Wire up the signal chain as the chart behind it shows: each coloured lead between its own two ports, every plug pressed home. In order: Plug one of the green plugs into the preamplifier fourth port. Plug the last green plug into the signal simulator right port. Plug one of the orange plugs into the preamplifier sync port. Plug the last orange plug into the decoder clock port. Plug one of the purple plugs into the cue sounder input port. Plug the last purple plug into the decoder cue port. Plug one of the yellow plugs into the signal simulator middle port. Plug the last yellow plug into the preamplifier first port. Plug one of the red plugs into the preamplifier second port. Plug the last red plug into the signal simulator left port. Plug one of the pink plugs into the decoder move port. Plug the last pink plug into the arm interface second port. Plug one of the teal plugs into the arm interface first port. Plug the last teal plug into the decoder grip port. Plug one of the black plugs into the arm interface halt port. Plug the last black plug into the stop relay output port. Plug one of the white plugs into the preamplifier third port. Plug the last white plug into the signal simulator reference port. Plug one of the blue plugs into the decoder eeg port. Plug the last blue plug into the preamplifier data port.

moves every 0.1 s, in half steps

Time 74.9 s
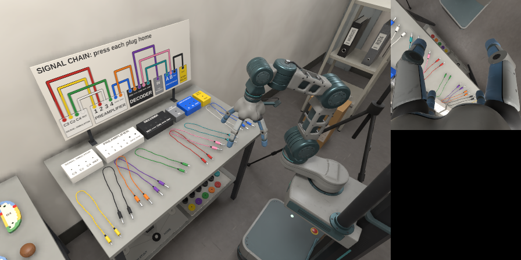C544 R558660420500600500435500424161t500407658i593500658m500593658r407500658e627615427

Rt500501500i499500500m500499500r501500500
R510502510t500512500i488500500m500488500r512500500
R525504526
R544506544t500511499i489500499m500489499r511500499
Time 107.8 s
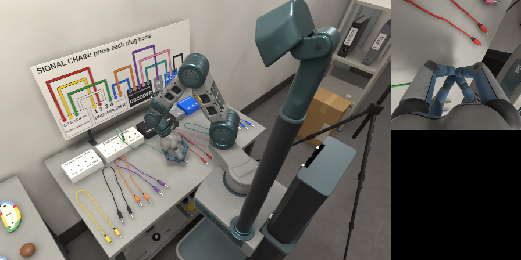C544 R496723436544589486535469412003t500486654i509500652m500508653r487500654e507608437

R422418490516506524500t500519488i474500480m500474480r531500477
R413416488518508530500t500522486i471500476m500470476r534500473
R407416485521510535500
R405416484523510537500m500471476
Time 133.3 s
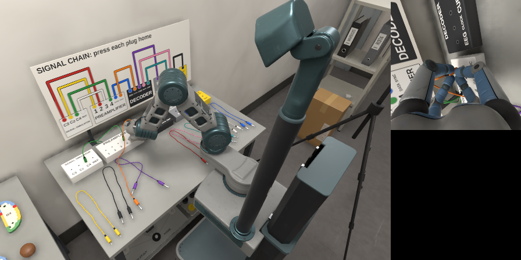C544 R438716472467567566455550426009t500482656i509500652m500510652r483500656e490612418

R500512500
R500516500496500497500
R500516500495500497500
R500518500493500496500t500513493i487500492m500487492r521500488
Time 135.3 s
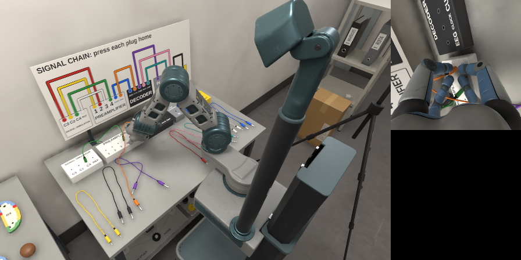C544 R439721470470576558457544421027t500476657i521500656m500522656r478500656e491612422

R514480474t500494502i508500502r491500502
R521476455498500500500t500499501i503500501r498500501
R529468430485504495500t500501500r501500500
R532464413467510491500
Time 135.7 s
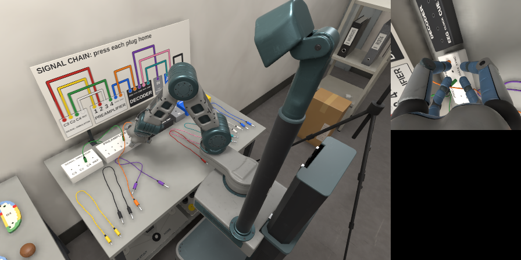C544 R443715459473580553456539419033t500473658i526500657m500525657r473500658e498607418

R526474403450514486500
R514488401439512481500t500505500i495500500m500496500r505500500
R505496405435508478500
R503498409435504476500t500504499i496500499m500496499r504500499
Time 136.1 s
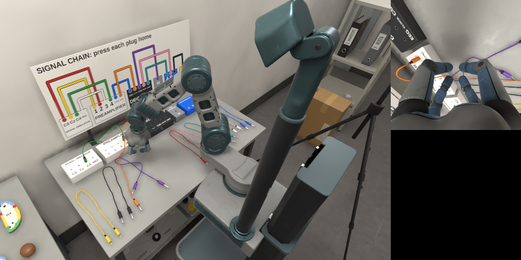C544 R447713438487598517453509412026t500478658i522500657m500522657r477500658e509602421

R502498413436500473500t500510495i486500494m500486494r515500493
R499502414437496471500t500501500i499500500m500500501r501500500
R500504410437488471500
R501506404439480471500t500495502i506500503m500506503
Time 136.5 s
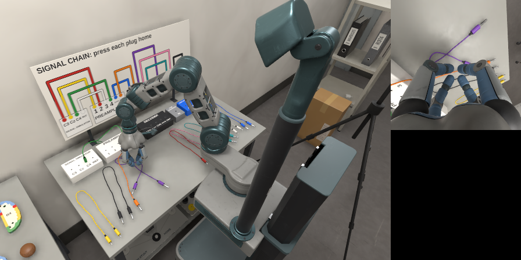C544 R448714417508596474456480412021t500480657i519500656m500520657r481500657e500606428

R501508396443472470500
R501512388447466471500t500499500
R502520384454462474500
R503526386465464481500
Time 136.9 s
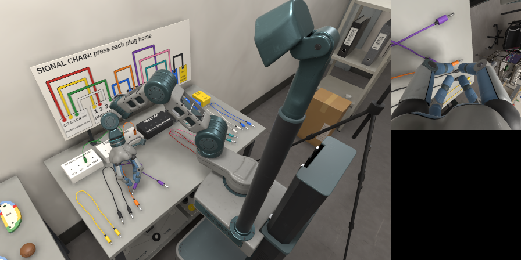C544 R448716393536579450471458414024t500478657i521500657m500521658r479500657e479620429

R503526405478474489500
R504522431487486495500
R503514464492494498500
R501506486
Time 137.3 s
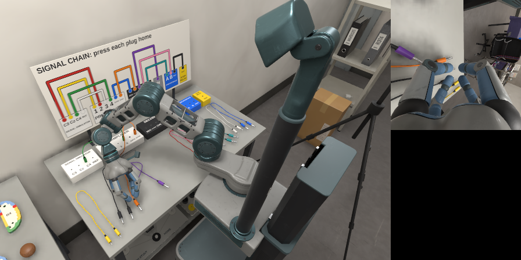C544 R449720381544573448479452415024t500478657i521500657m500521658r479500657e469629422

hold
hold
hold
R507518506
R514538509
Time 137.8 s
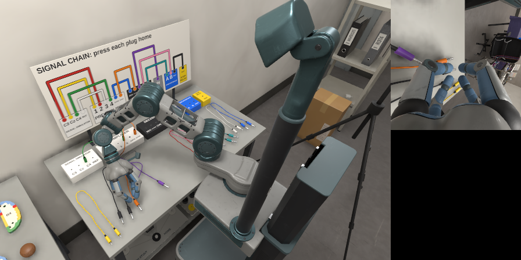C544 R450722381544573447478452415024t500478657i521500657m500521658r479500657e469630423

R516550511
R512550511
R507544507
R504532503
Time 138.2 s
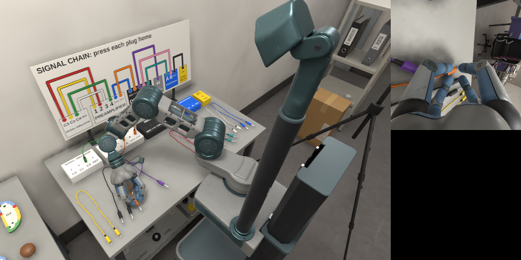C544 R452732383544573447478451415024t500478657i521500657m500521658r479500657e468634425

R500516500
hold
R500506500t500501500i495500498m500495498r504500499
Rt500507496i486500493m500485493r513500494
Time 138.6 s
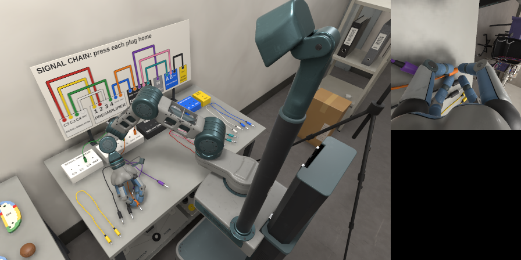C544 R452733383543573447479451415020t500481656i519500656m500519657r481500657e467635425

Rt500513494i478500488m500478488r521500489
Rt500513493i481500489m500481489r521500488
Rt500512494i488500493m500489493r519500489
Rt500511495i490500494m500490494
Rt500518490i480500486m500480486r529500481
Rt500524485i472500479m500472478r536500473
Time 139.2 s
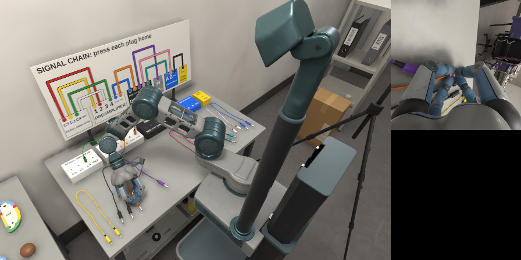C544 R452733383543573447478452415007t500482655i509500652m500509652r483500655e467635425

Ri472500478r537500472
hold
Rm500473478
hold
hold
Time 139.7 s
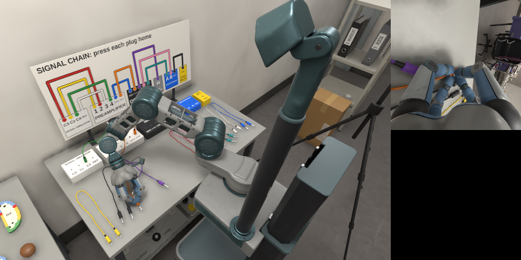C544 R452733383543573447478452415007t500483655i509500651m500508652r484500655e467635425

R500480508502500500500
R502454519504500503500
R504430542511500508500t500519489i479500484m500478484r530500479
R505418562517500516500t500514493i486500491m500485491r523500486
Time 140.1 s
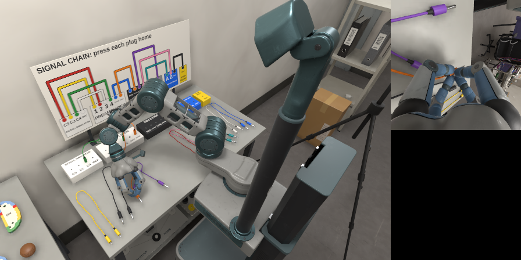C544 R453723389540578451480455413007t500483655i509500652m500509652r484500655e472628426

R506412581522500521500t500512494i489500493m500489493r520500488
R506410589528498524500t500515492i484500490m500484489r524500485
R507410593533498529500t500518490i480500486m500480486r528500481
R507410595536498532500t500520488i477500483m500477483r532500478
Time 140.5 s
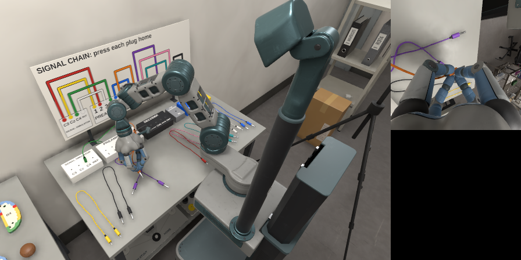C544 R453705409523592469488471405007t500482655i509500652m500509652r484500655e494609428

R509410596540498533500t500523486i474500479m500474479r535500474
R507412595542498535500t500524485i472500478m500472477r536500472
R507412593543498538500
R509412594543500538500
